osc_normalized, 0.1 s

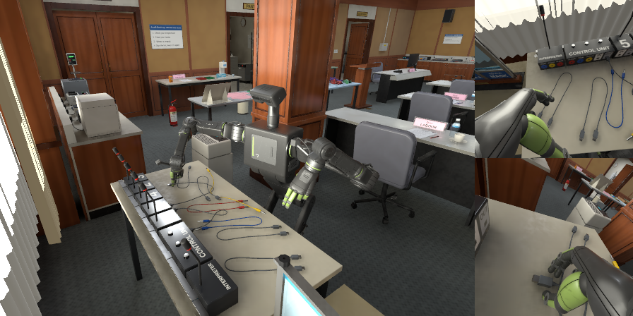R 351 -491 820, 12 -12 -99, -69 -73 0, 32, tips 15 23 124, 24 70 125, 6 69 125, -10 41 66, -22 39 59. L 380 343 1078, -33 -36 -87, -93 -1 36, 96, tips 15 12 123, 23 -106 124, 6 -106 125, -10 -40 66, -21 -39 60. Base. Camera 1225 779 1642, -69 -60 -40, -65 76 0

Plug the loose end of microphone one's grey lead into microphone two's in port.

[-0.001, 0.000, -0.005, 0.000, 0.000, 0.000, 0.50, 0.000, 0.012, 0.000, 0.000, -0.008, 0.000, 0.000, -0.010, 0.000, 0.000, 0.000, 0.000, 0.000, 0.000, 0.000, 0.000, 0.000, 0.000, 0.000, 0.000, 0.000, -1.00, 0.000, 0.000, 0.000, 0.000, 0.000, 0.000, 0.000, 0.000, 0.000, 0.000, 0.000, 0.000, 0.000, 0.000, 0.000, 0.000, 0.000, 0.000]
